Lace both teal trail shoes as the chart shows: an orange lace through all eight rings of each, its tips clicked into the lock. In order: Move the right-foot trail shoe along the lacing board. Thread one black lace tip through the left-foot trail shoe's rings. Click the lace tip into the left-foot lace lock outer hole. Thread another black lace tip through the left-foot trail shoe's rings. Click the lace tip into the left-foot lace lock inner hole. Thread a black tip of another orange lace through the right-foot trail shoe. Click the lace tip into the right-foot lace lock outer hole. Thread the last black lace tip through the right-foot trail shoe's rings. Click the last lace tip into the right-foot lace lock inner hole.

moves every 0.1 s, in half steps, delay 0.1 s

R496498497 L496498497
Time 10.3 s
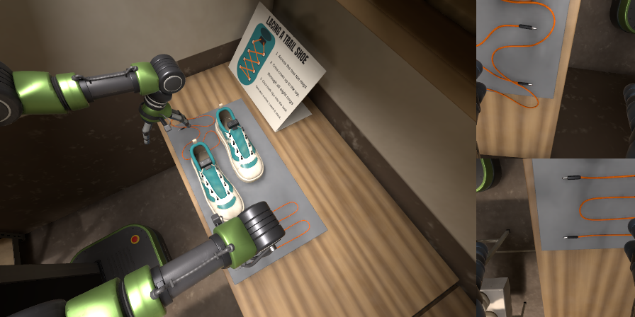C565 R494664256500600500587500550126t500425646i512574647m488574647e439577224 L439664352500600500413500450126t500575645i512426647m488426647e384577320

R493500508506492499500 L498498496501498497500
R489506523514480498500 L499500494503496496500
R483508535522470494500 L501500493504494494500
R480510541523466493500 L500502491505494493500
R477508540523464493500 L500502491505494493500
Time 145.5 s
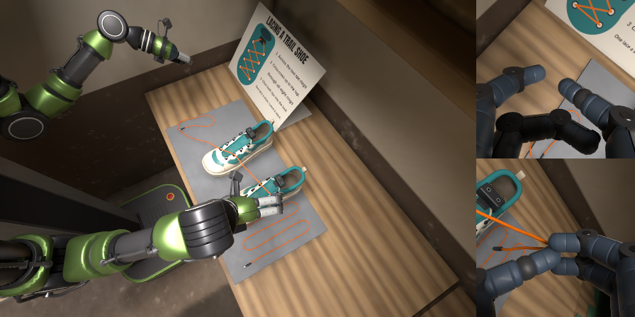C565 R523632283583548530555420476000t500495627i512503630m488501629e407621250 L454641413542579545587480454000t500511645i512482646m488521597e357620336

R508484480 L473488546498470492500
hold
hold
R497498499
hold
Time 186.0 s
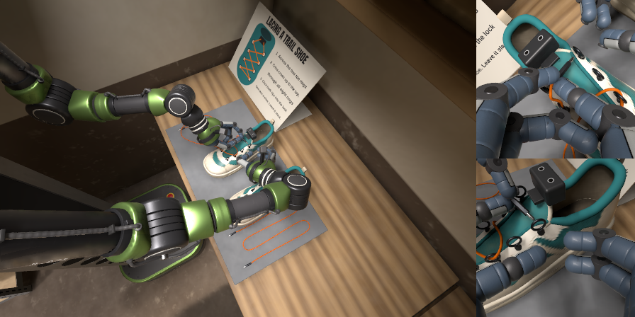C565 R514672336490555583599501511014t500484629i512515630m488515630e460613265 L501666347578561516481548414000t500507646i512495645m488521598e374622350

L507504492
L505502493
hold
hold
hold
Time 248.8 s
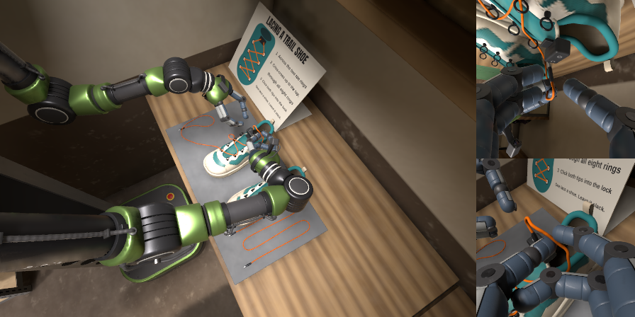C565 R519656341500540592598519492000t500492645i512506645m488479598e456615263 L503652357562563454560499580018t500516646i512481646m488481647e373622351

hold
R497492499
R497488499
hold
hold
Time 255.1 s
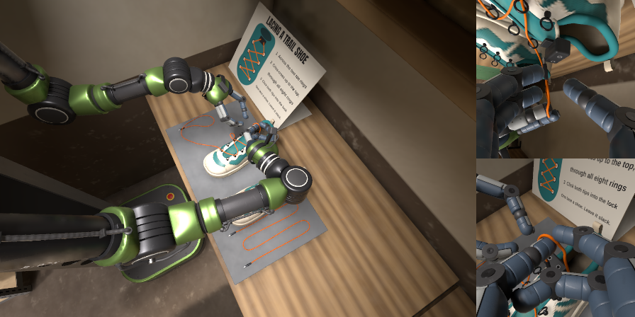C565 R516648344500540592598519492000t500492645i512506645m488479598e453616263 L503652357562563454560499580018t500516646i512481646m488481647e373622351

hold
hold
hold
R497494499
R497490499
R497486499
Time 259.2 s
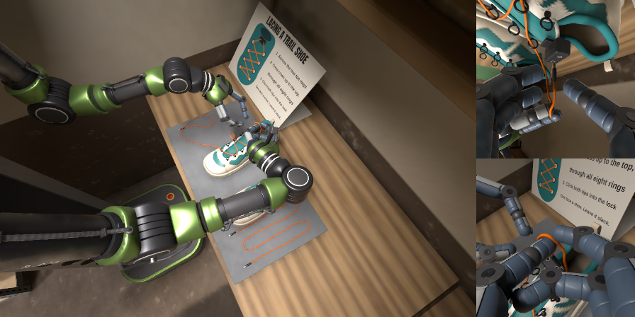C565 R517647345500540592598519492000t500492645i512506645m488479598e454616264 L503652357562563454560499580018t500516646i512481646m488481647e373622351

R506514488
R506516488
R506516488
R506516488
R506516488
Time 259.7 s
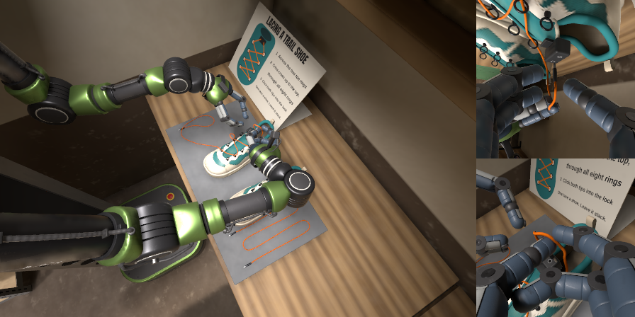C565 R519651343500540592598519492000t500492645i512506645m488479598e455615263 L503652357562563454560499580018t500516646i512481646m488481647e373622351

R506516488
R506516488
R506516488
hold
hold
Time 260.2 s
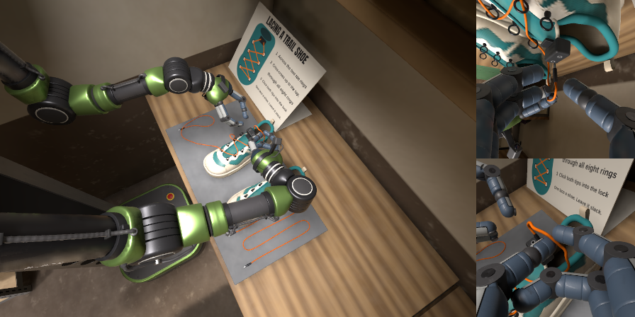C565 R520654340500540592598519492000t500492645i512506645m488479598e457615263 L503652357562563454560499580018t500516646i512481646m488481647e373622351

hold
hold
hold
hold
hold
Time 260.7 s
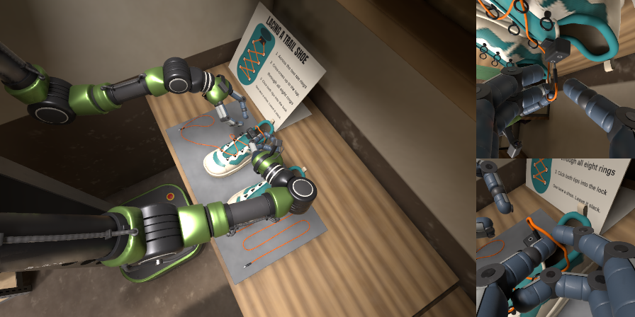C565 R521655340500540592598519492000t500492645i512506645m488479598e457615263 L503652357562563454560499580018t500516646i512481646m488481647e373622351

hold
L507506497487500495500
L515514495473502491500
L522522491461502488500
L525522492459502489500
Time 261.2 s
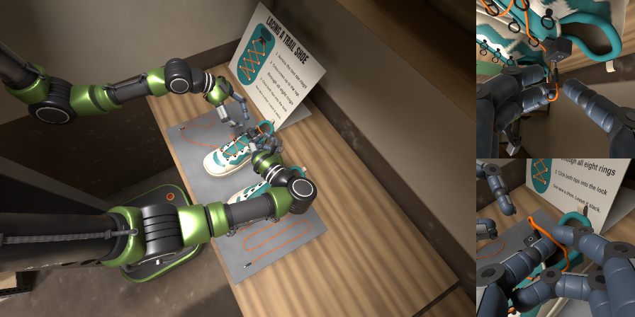C565 R521655340500540592598519492000t500492645i512506645m488479598e457615263 L505654356564557448561505579018t500516646i512481646m488481647e375622351

L525520492461500488500
L523516493465498488500
L518510491476496492500
L514502489
L512498488
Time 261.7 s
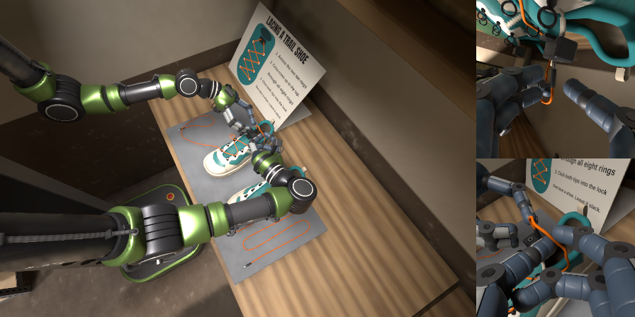C565 R521655340500540592598519492000t500492645i512506645m488479598e457615263 L510657354567538437561519577018t500516646i512481646m488481647e379622353

L511496486
L512496488
L513494489
hold
hold
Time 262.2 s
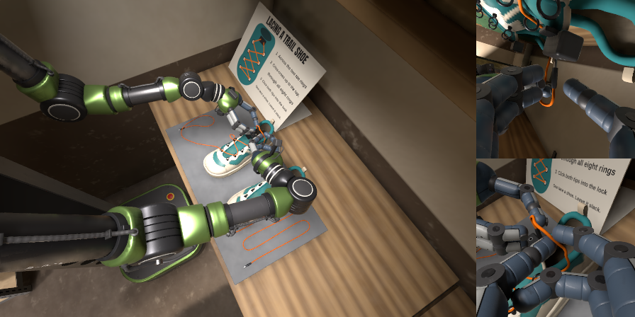C565 R521655340500540592598519492000t500492645i512506645m488479598e457615263 L513657352568536437561520577018t500516646i512481646m488481647e381622353

L499498498
hold
hold
Lt500496500i500503501m500504500
hold
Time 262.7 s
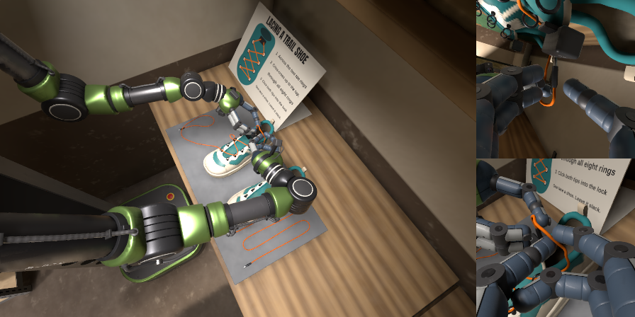C565 R521655340500540592598519492000t500492645i512506645m488479598e457615263 L514656351568537437561520577018t500516646i512481646m488481647e381622353

Lt500495500m500504500
Lt500495500i500504500m500505500
Lt500495499i500505499m500505499
Li500505499m500505498
Li500505499m500506498
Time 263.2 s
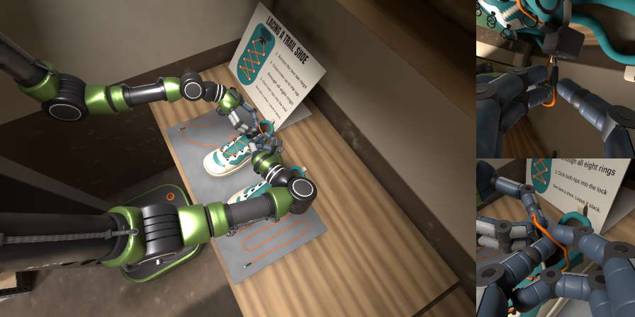C565 R521655340500540592598519492000t500492645i512506645m488479598e457615263 L514656351568537437561520577004t500509645i512486647m488488646e381622353

Li500505499
Li500505499m500504499
Li500504499m500504499
hold
hold
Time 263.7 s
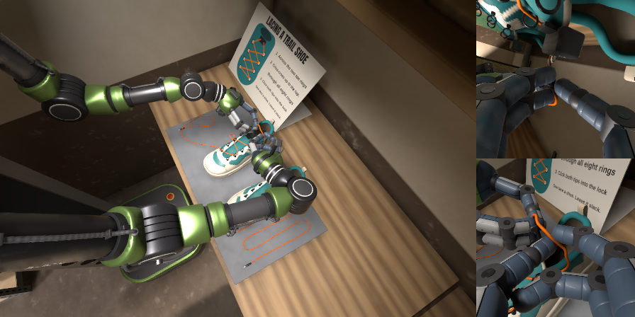C565 R521655340500540592598519492000t500492645i512506645m488479598e457615263 L514656351568537437561520577000t500508645i512493646m488493645e381622353

hold
hold
hold
hold
hold
hold
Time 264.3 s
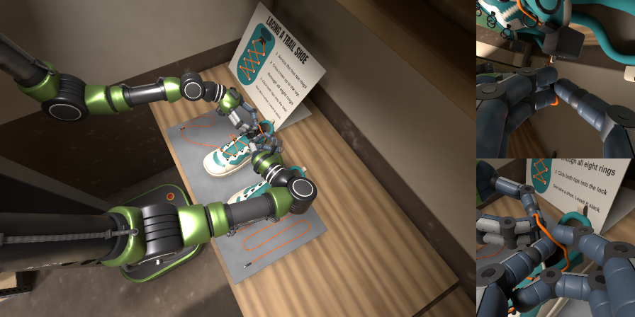C565 R521655340500540592598519492000t500492645i512506645m488479598e457615263 L514656351568537437561520577000t500508645i512493645m488494645e381622353

hold
hold
hold
hold
hold
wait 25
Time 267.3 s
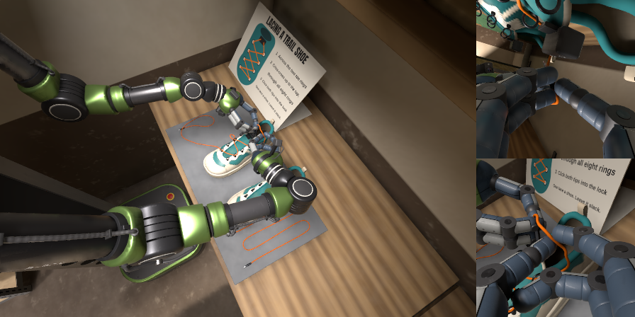C565 R521655340500540592598519492000t500492645i512506645m488479598e457615263 L514656351568537437561520577000t500508645i512493645m488494645e381622353

hold
hold
hold
hold
hold
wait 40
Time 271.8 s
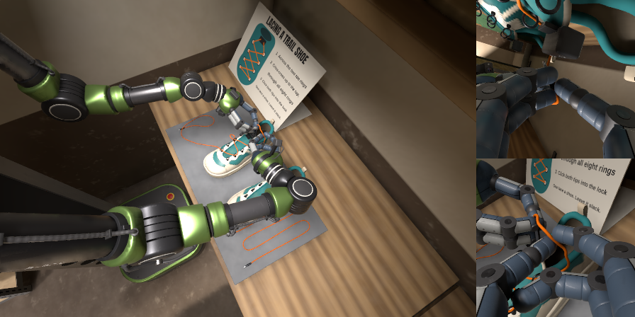C565 R521655340500540592598519492000t500492645i512506645m488479598e457615263 L514656351568537437561520577000t500508645i512494645m488494644e381622353

hold
hold
hold
hold
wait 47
R497502499 L495498498513498500500
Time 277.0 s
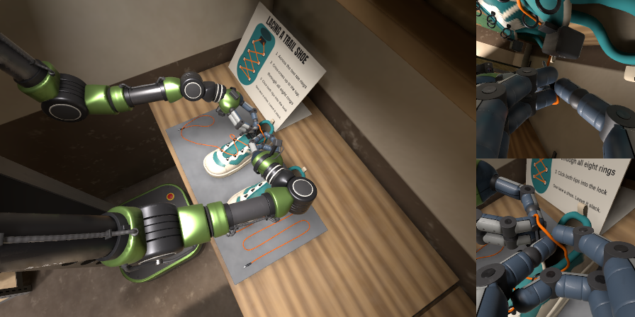C565 R521655340500540592598519492000t500492645i512506645m488479598e457615263 L514656351568537437561520577000t500508645i512494645m488494644e381622353

R497504499 L494496496526496499500
R497506499 L493492495537492498500
R496506497 L493492495539492497500
R496506497 L492492493539492494500
R496506497 L492492493539494494500
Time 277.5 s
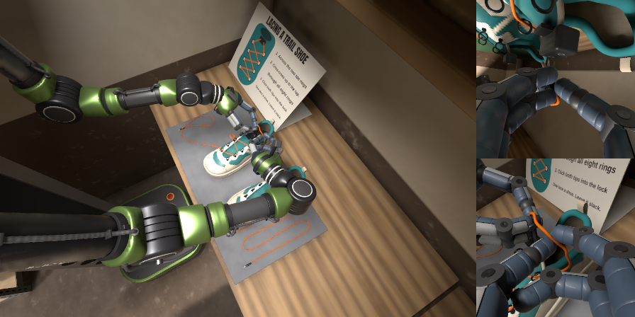C565 R520656340500540592598519492000t500492645i512506645m488479598e458614263 L513656351571548448558504582000t500508645i512494645m488494644e378622352

R497506499 L491494495539494493500
R497506499 L491494495540494490500
R497506499 L491494495539496488500
R496506497 L493492495540498487500
R498506496 L491494495539500488500
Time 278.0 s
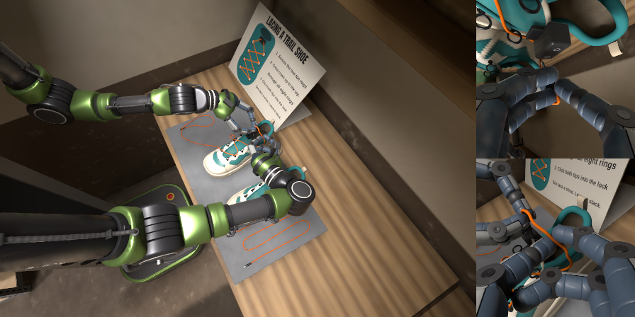C565 R520658339500540592598519492000t500492645i512506645m488479598e458614263 L512655350576556466554476581000t500508645i512494645m488494644e374622351

L493496495537502489500
R497502499 L494496496527502491500
hold
hold
hold
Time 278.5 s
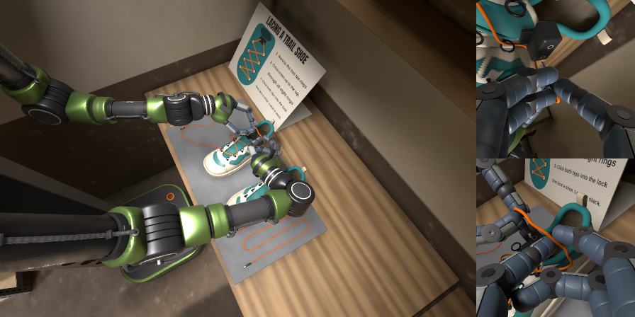C565 R520659339500540592598519492000t500492645i512506645m488479598e458614263 L511654350579557477552457574000t500508645i512494645m488494644e371622350

hold
L501502502
L504504503
L504504503
hold
hold
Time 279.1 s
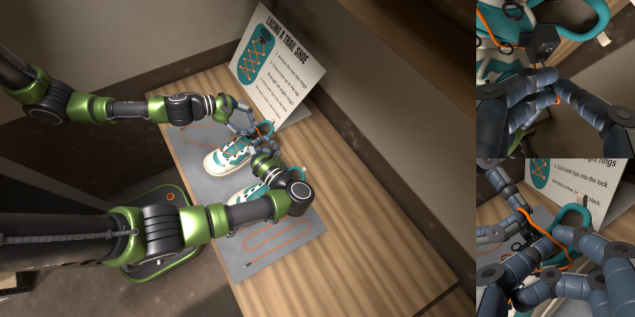C565 R520659339500540592598519492000t500492645i512506645m488479598e458614263 L512655350579557477552457574000t500508645i512494645m488494644e372622350

hold
L497500499
L497502499
L497504499
L497504499
hold
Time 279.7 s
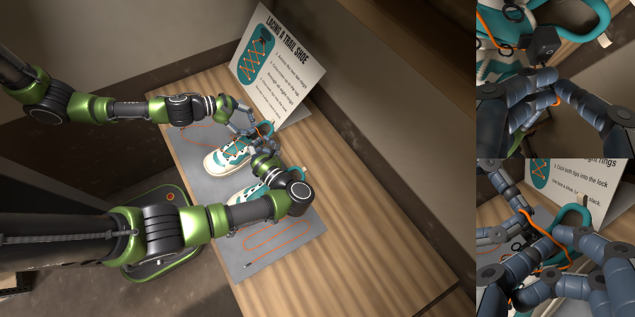C565 R520659339500540592598519492000t500492645i512506645m488479598e458614263 L512656350579557477552457574000t500508645i512494645m488494644e372622350

Lm500501500
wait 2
R495496503
R491494504 L496498500m500501500
R488494503 Lm500502500
hold
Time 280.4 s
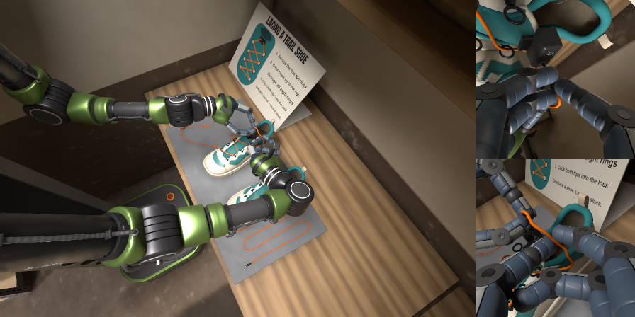C565 R520658340500540592598519492000t500492645i512506645m488479598e457614263 L511656350579557477552457574000t500508645i512494645m488495645e372622350

hold
Lm500501500
hold
Lt500501500i500496500m500496500
hold
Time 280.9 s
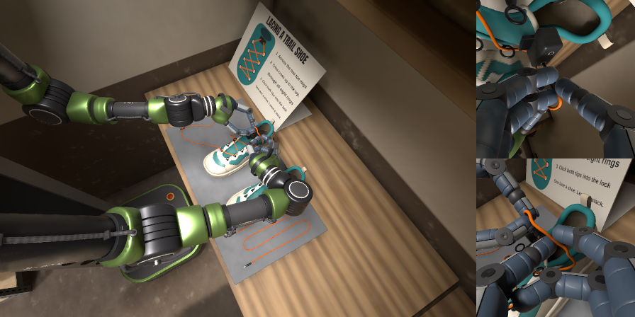C565 R519658340500540592598519492000t500492645i512506645m488479598e456615263 L511656350579557477552457574000t500508645i512494645m488495645e372622350

Li500496501
Li500495501m500495501
Li500495501m500495501
Lm500495501
Lm500495501
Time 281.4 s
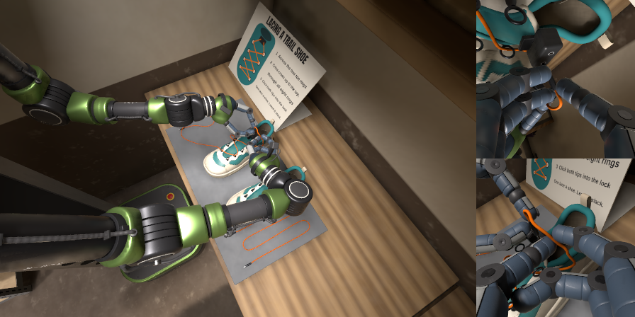C565 R519658340500540592598519492000t500492645i512506645m488479598e457615263 L511656350579557477552457574005t500509645i512486646m488488646e372622350

Lm500496501
hold
hold
L500500500487498506500m500499500
L501500502477496511500
L504500503468498516500
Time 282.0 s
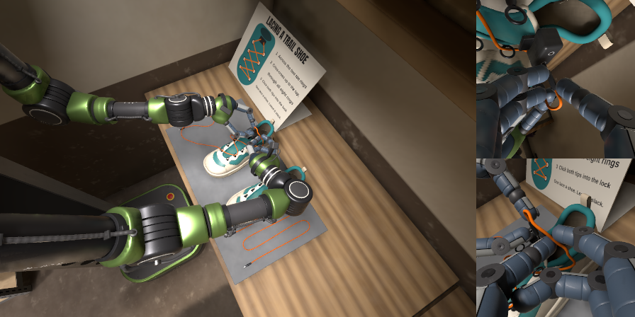C565 R519658340500540592598519492000t500492645i512506645m488479598e457615263 L511656350578557476552460575007t500509645i512485647m488484646e373622350

R498498501 L502500504465500519500
L502498504465502519500
L501498502464502517500
L502498499464502517500
L500500500464502517500
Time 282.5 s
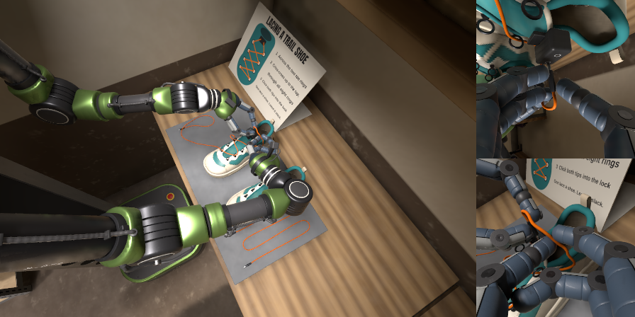C565 R519658340500540592598519492000t500492645i512506645m488479598e457615263 L512656350571559463555485582007t500509645i512485647m488484646e376622351

L500500500465502519500
L501500502466502516500
L501498502475502512500
hold
hold
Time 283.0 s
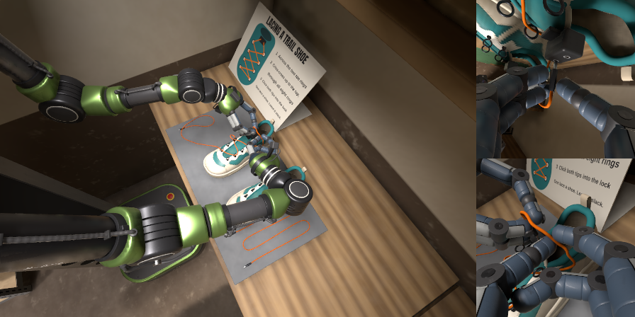C565 R519658340500540592598519492000t500492645i512506645m488479598e457615263 L513657350563556446557514581007t500509645i512485647m488484646e382622352

hold
hold
Lt500498500i500503501m500504500
hold
Lm500504500
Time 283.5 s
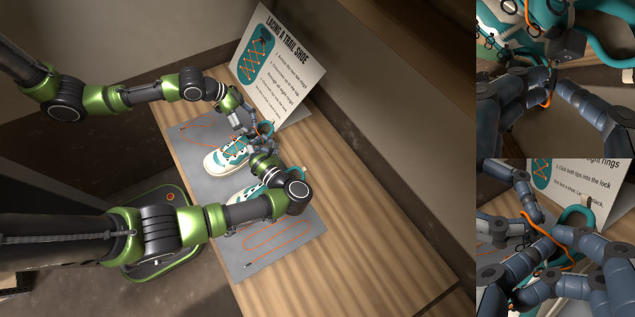C565 R519658340500540592598519492000t500492645i512506645m488479598e456615263 L513656350563555446557515581005t500509645i512486647m488485646e382622352

Li500504500m500505499
Li500504499m500505499
Lm500505499
Li500505498m500505498
Lt500500499i500506498
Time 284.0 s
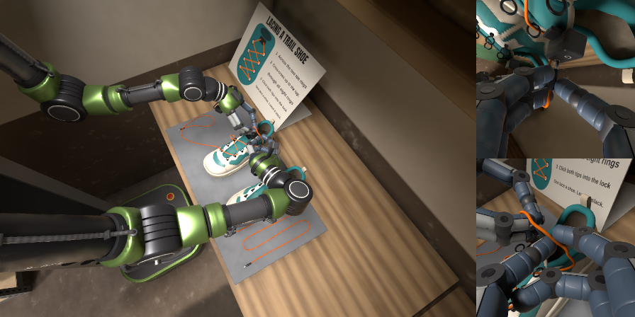C565 R519658340500540592598519492000t500492645i512506645m488479598e457615263 L513656350563555446557515581000t500508645i512490647m488492646e382622352

Lm500503499
Lt500499499
Li500501500
Lt500498500i500498501
Lt500497500i500495502
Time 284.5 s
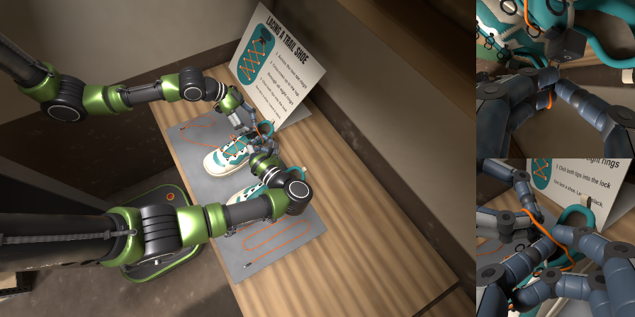C565 R519658340500540592598519492000t500492645i512506645m488479598e457615263 L513656350563555446557515581000t500508645i512494646m488495645e382622352

L497498499501500502500i500494502
R498496501 L497496499507500510500
R496494502 L498494501512502521500i500500499m500502499
R495492503 L498492501517502530500t500501500i500502499m500503499
R495492503 L498492501516502534500t500503500
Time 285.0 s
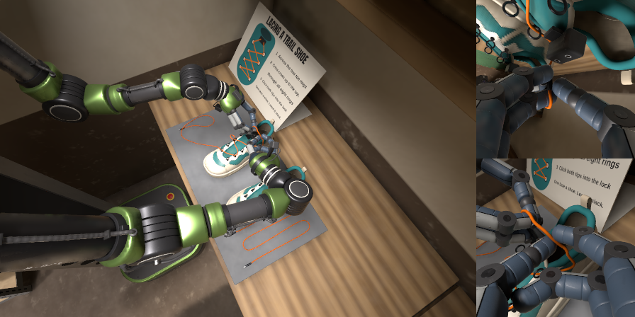C565 R519658340500540592598519492000t500492645i512506645m488479598e456615263 L512656351557564449556516582000t500506645i512490647m488495644e385621352

R495492503 L498490501517500536500t500504501m500504499
R495492503 L498492501517498536500t500502500i500501500m500501500
R495494503 L498494501512498525500t500499500m500499500
hold
hold
